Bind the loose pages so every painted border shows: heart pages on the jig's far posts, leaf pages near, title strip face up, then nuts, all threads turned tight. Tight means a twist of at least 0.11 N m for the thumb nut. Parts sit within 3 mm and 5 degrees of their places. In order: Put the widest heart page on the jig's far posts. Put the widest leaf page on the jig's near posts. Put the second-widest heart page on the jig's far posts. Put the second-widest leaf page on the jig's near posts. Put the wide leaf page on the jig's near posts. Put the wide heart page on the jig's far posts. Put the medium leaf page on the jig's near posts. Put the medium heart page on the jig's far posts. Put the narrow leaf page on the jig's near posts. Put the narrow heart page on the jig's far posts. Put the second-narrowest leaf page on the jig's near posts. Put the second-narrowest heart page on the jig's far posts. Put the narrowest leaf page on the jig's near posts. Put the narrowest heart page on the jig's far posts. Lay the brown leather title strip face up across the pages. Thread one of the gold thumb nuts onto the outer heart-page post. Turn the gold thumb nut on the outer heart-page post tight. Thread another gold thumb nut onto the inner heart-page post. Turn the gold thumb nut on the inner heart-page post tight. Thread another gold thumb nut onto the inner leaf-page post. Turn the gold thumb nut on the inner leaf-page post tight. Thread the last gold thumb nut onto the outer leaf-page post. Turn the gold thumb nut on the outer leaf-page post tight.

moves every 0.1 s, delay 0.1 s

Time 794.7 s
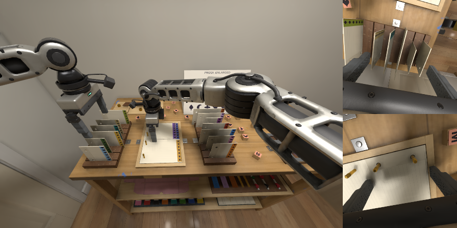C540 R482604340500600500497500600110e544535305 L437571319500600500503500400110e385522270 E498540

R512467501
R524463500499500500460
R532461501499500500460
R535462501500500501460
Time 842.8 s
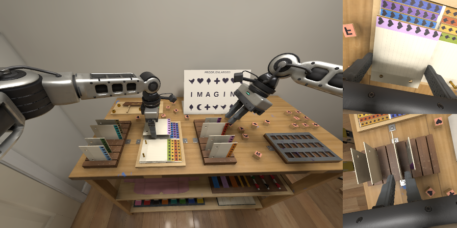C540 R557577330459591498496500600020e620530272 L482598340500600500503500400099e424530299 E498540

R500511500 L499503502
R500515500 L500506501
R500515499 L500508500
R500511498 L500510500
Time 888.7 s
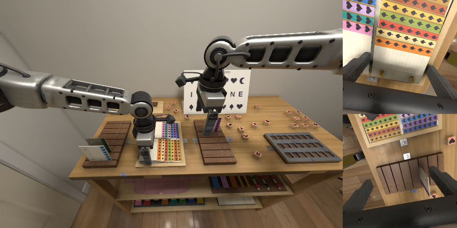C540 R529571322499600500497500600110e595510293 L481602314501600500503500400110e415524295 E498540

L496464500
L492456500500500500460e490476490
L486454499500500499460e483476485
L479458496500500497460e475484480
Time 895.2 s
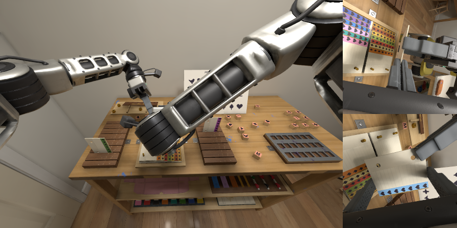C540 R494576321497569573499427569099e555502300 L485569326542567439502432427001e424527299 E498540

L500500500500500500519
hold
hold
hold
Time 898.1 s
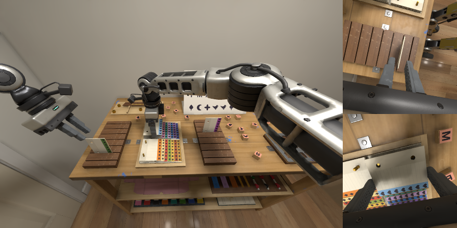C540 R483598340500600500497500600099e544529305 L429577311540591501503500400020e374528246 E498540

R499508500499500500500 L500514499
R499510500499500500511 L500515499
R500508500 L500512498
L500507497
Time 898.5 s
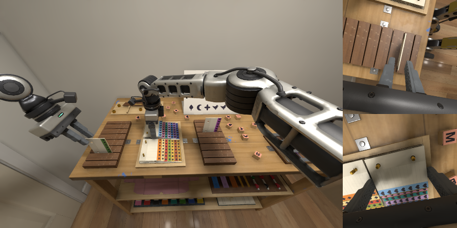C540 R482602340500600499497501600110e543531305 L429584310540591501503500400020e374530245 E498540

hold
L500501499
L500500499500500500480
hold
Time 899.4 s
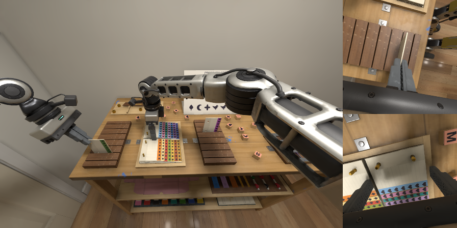C540 R482602340500600499497501600110e543532305 L429585309540592501503500400001e374530245 E498540

R505474487506500500500 L507463500
R509473475511500500500 L513454501
R513475467515500501500 L516450501e505485513
R514477463516500501500e526463493 L518454503499500500500e507481517
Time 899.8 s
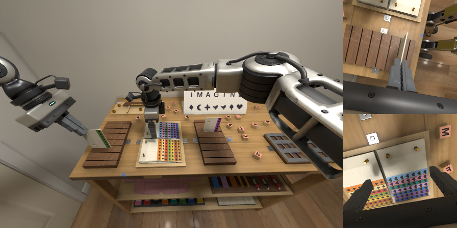C540 R484591335500600509497492600110e551522306 L432569309540592501503500400001e374527246 E498540

R514478462516500500500 L526470512493500499500
R514478463516500500500 L534489522486500499500
R512481471516500500500 L539501529483500499500
R509483479517500500500 L541505530482500499500
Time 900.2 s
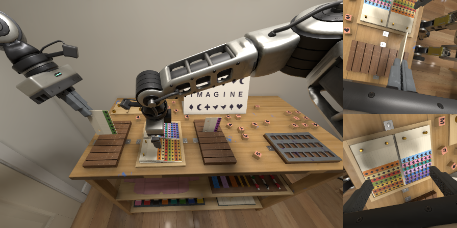C540 R491581318499594534498466594110e560506302 L443555315541591492503489401001e381519261 E498540

R506485488517500500500 L541507527482500500500e544495552
R504487496516500500500 L541510523482500500500e547499546
R503488501516500500500 L542514518483500499500e547507540
R502489503516500500500 L543518513483500499500e548514535
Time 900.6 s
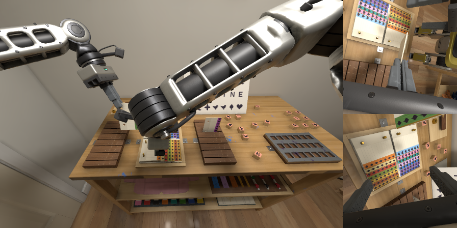C540 R494574312498582557498443582110e558498298 L461558326541585467503462408001e400517284 E498540

R500491503514500500500 L542519505483500499500e545516528
R500494503510500500500 L540519497483500500500
R500496502505500500500 L531515492486499500500
L521510490490499500500
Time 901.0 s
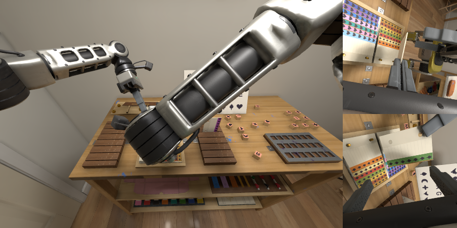C540 R494570314498569572498428569110e553494296 L479566329542572445502439421001e420524297 E498540

R500500499 L510504494
L503501498499500499500
hold
hold
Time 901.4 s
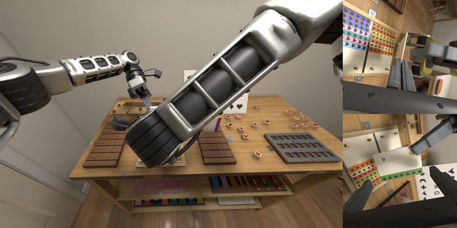C540 R494570314498568573498427568110e552494296 L485569326542567439502432427001e424527299 E498540

R500504505
R500508509
R500511513
R500513514500500499500
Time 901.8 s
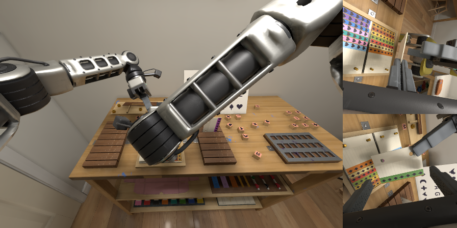C540 R494572316498568573498427568110e553495297 L485569326543567439502432427001e424527299 E498540

R501511512
R500507508
R500504504
hold
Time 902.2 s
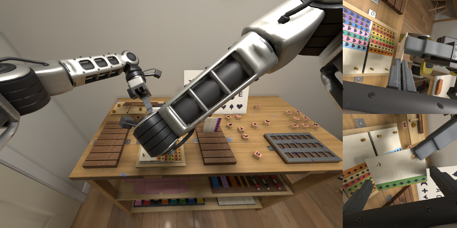C540 R494576321499568573498427568110e553498298 L485569326543567439502432427001e424527299 E498540

R500500500
R500500500499500500484
hold
hold
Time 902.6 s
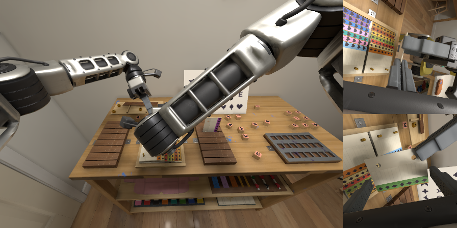C540 R494577321499569573498427569109e553499298 L485569326543567439502432427001e424527299 E498540

hold
L501500500500500500519
hold
hold
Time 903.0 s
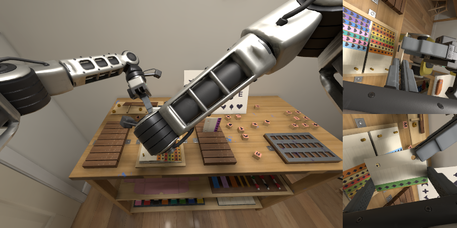C540 R494577321499569572498428569099e553499298 L485569326543567439502432427019e424527299 E498540

hold
L498499501
L489494506
L477488511501500501500
L467487511504501502500
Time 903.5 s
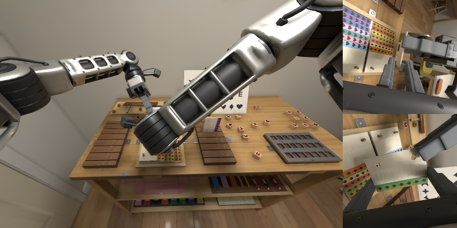C540 R494577321499569572498428569099e553499298 L483568327543567439502432427020e424527299 E498540

L462489508507502504500e483485491
L464496500511503507500e475481487
L470504493515503509540
R497504498495500500500 L473507490516503509540
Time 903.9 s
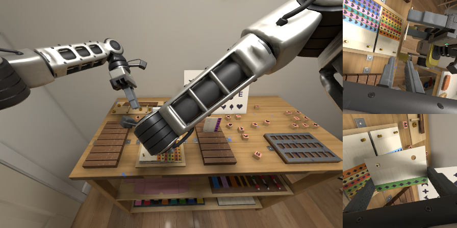C541 R494577321499569572498428569099e553499298 L468564330537575445504440420020e416521295 E498540

R494509497490500500500 L473507490515504509540
R493512496485500500500 L473507491515504509540
R492515495482500500500 L473507491516503509539
R491515494481500500500 L473506490516503509500
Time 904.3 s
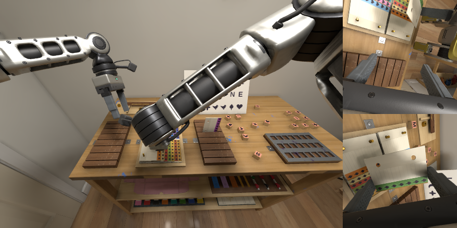C540 R492580320499578562497438578099e554501300 L456567326523590464506462408100e403517286 E498540

R491515494481500500500 L473506490515504509500e477492476
R491515494481500500500 L474506491515504509500
R491515494481500500500 L475505491515503509500
R490514493481500500500 L479504493512502507500
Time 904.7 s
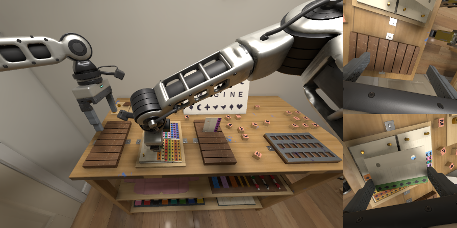C540 R488587317499593537498463593099e555508302 L444570322508599486505486401110e392514275 E498540

R491514493481500500500 L485502495508502505500
R491515494482500500500 L492501498504501503500
R492516494484500500500
R495515496490500500500
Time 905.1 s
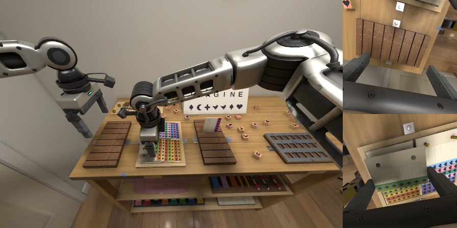C540 R484593315500600509497491600099e553518305 L438571319500600500503500400110e386514269 E498540

R499511499
R500506500 L500500499
hold
R500500500
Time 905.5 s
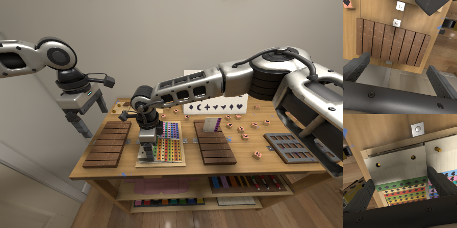C540 R483598314500600500497500600099e552522306 L437571319500600500503500400110e386514269 E498540

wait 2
R501501501500499499500
R501503501500498499500
R501504500
R500504500
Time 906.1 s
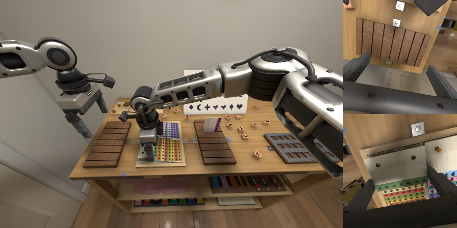C540 R483599314501600500496500600099e552523306 L437571319500600500503500400110e386515268 E498540

R500507500
R500509500500500500511
hold
hold
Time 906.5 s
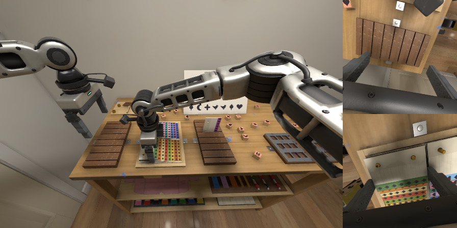C540 R483602314501600500496500600110e551524306 L437571319500600500503500400110e386514268 E498540

R500500500
R500498500
R500489500
R502477500
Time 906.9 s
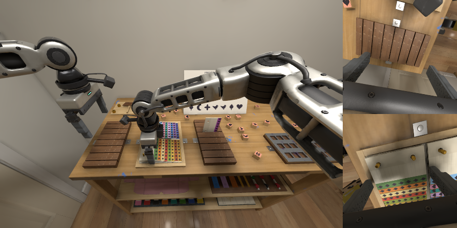C540 R483601314501600500496500600110e551524306 L437571319500600500503500400110e386514268 E498540

R513469500e516478497
R526464500500501500460
R534463501500501500460
R538465502500501501460
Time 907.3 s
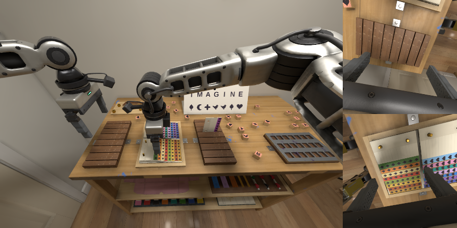C540 R491587314500600501497499600075e558516305 L437571319500600500503500400110e386514268 E498540

R541471506499501503460
R543478511499500505470
R543488518499500508500
R543495522499500511500
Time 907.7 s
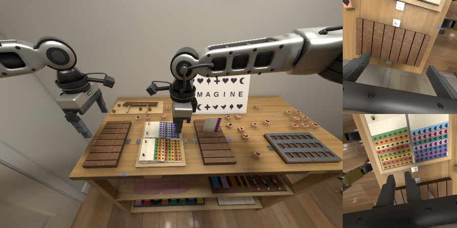C540 R509575318494600500497500600020e579511300 L437571319500600500503500400110e386514268 E498540

R543499523499500512500
R544499524500500512500e542514477
R543499525500500512500
R543499524500500512500
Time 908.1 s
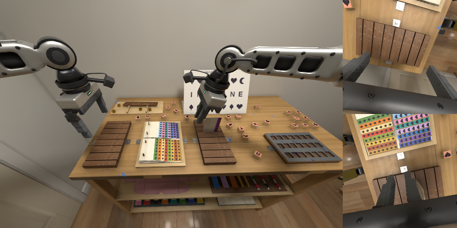C540 R526574327478597499497500600020e600517291 L437571319500600500503500400110e386514268 E498540

R544501523500500511500
R543503520500500510500
R535507512500500506500
R525509505
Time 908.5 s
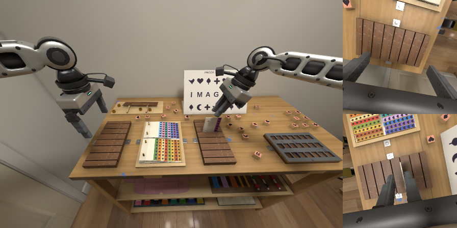C540 R547575337460592499497500600020e612524281 L437571319500600500503500400110e386514268 E498540

R513506501
hold
hold
hold
R500506500
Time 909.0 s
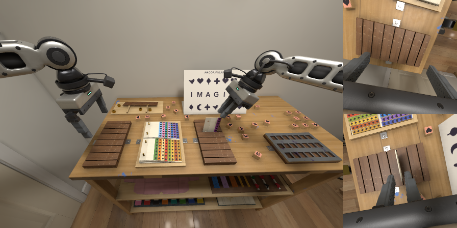C540 R552577338460591499497500600020e615526279 L437571319500600500503500400110e386514268 E498540

R500511500
R500514500
R499514500
R500512498
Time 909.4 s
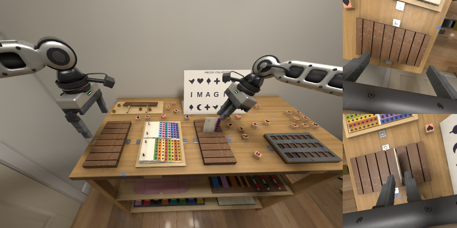C540 R552581338460592499497500600020e615528279 L437571319500600500503500400110e386514268 E498540

R500507497
R500503497
hold
hold
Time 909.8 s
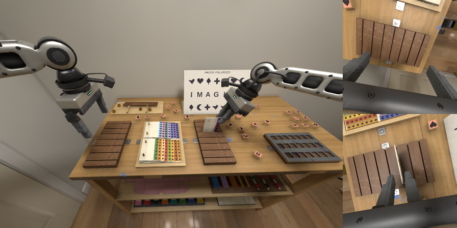C540 R552584337460592499497500600020e615529278 L437571319500600500503500400110e386514268 E498540

R500500500500500500480
hold
hold
hold
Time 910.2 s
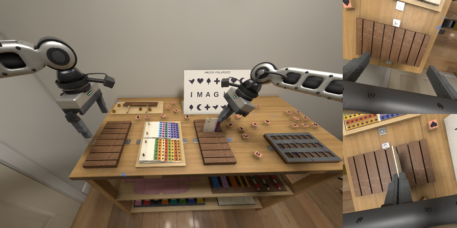C540 R552585337460592499497500600001e615529278 L437571319500600500503500400110e386514268 E498540

R500498500
R500489500e499494501
R499478500e499488500
R494465500
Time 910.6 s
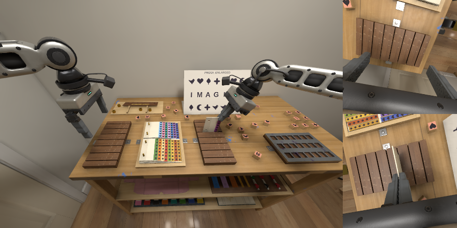C540 R552582337460592499497500600001e615528278 L437571319500600500503500400110e386515268 E498540

R488456500 L502500500501500500500
R485452500 L509500499505500500500
R483455499498500500500 L518501498509500500500
R474469496494500500500 L526500497513500500500
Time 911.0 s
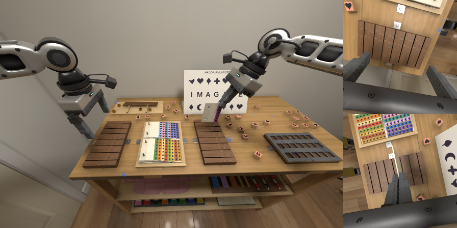C540 R547562337460592499497500600001e613521280 L440571319500600505503505400110e386514268 E498540

R463484494489500500500 L532500497516500500500e505492504
R456496493485500500500 L534500496517500500500e509490508
R455502492483500500500 L534500496517500500500e512491512
R457506492483500500500 L534499496518501500500e516491515
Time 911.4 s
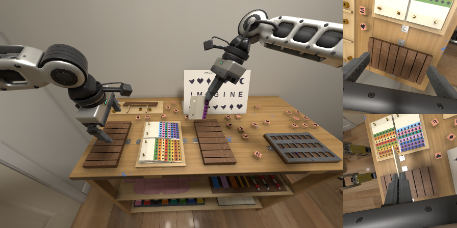C540 R530556334460590482497518598001e602516289 L454571317499596529503529404110e389512271 E498540

R460507493483500500500 L534499496518501500500
R467510496483500500500 L534499496517500501500
R474512498483500500500 L533499496517499501500
R476515499483500500500 L534499496517500500500
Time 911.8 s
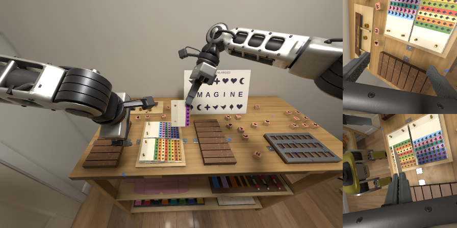C540 R514560331461582459497543590001e586519300 L469571316498584554502554416110e398508279 E498540

R472516497484500500500 L533498495516500500500
R464516493486500499500 L527498496513500500500
R459514489489500499500e463511506 L519499497510500499500
R464511489492500500500 L509500498506500499500
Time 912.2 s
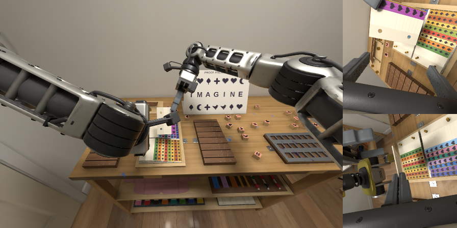C541 R500566329461571441498563577001e569526305 L482570314498570571502571430110e416505291 E498540

R474508493495501500500
R487504497
R496501499
hold
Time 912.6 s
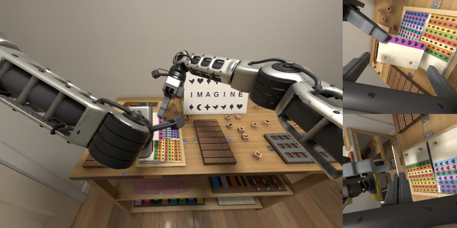C540 R491569326461567437498568573001e559529306 L483570313498568573502573432110e420506292 E498540

hold
L500504505e501499500
L500508509
L500511512499500501500
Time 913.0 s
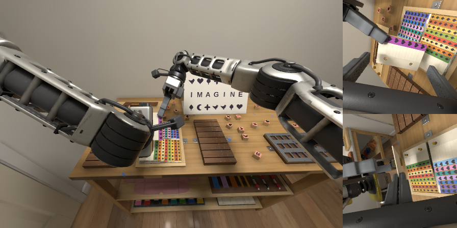C540 R491569326461567437498568573001e559529306 L483571315498568573502573432110e420506292 E498540

L500513514499501501500
L499511512
L499508509
L500504505
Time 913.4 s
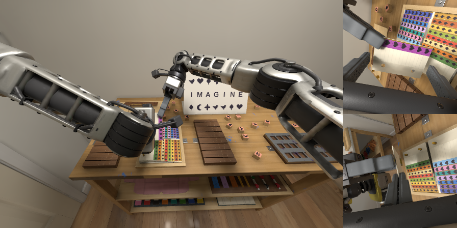C540 R491569326461567437498568573001e559529306 L483576320498569573501573431110e420509293 E498540

hold
hold
L500500499500500500484
hold
hold
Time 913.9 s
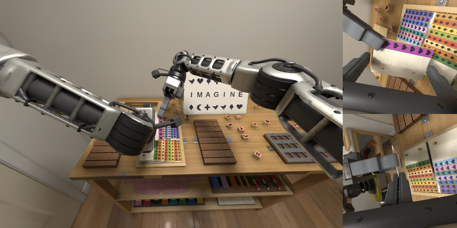C540 R491569326461567437498568573001e559529306 L483577321498569573501573431110e420509294 E498540

hold
R500500500500500500519
hold
hold
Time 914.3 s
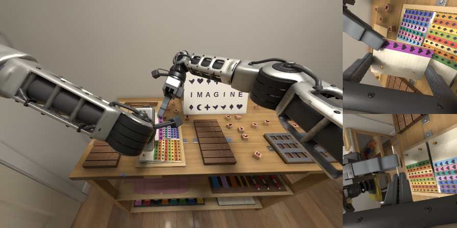C540 R491569326461567437498568573002e559529306 L483577321498569573501573431099e420509294 E498540

hold
R502499501
R510493506
R521488512 L500500501
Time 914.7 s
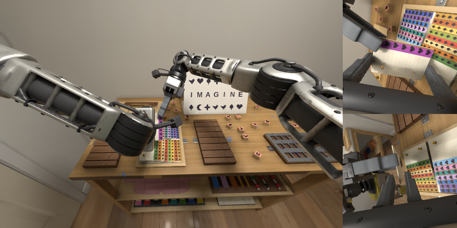C540 R492569327461567437498568573020e560529306 L483577321498569573501573431099e420509294 E498540

R531487513504499498500 L499503504496500500500
R535489509508498496500 L498508508491500500500
R530496501512497494500 L496511511487500500500
R524504495515496492540 L495513513485500499500
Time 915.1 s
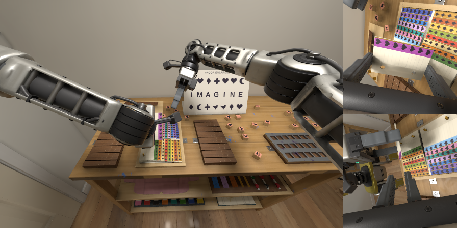C540 R505564331465574442500561579020e566525306 L483579323498575566501566425099e418510293 E498540

R520507492516496491540 L495513513484500499500
R519507491516497492540 L496513513483500499500
R520507491515497492540 L496512514483499499500
R520507492515497492533e522483488 L496512513484500500500
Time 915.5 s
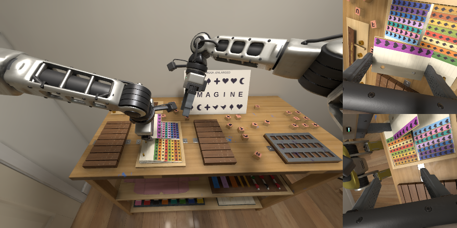C540 R514567328478589461501540592091e579518302 L481585329499589545502545411099e414513292 E498540

R519506492516497492500 L495512513484500500500
R520505492516496492500 L496512513484500499500
R520506492516496491500 L496512513484500499500
R519506492515497492500 L495513513484500500500e511512507
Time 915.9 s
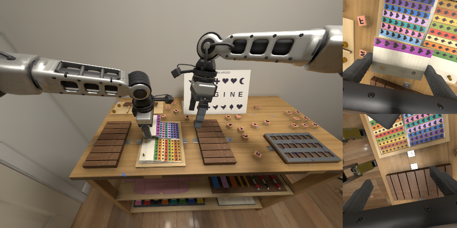C540 R523570324491598483500517599110e588512297 L479590335500598521503521402099e415517294 E498540

R515504493512498494500 L496514511485500500500e514512508
R511502496508498495500 L497514510488500500500e513513507
R506501498504499497500 L498512506493500500500e509511505
L499510502e502506501
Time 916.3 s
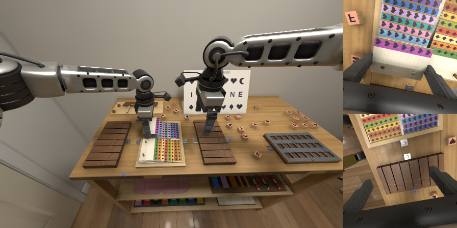C540 R528571322500600500497500600110e594508292 L477596340500600501503501400099e420523297 E498540

hold
hold
hold
hold
L500503501
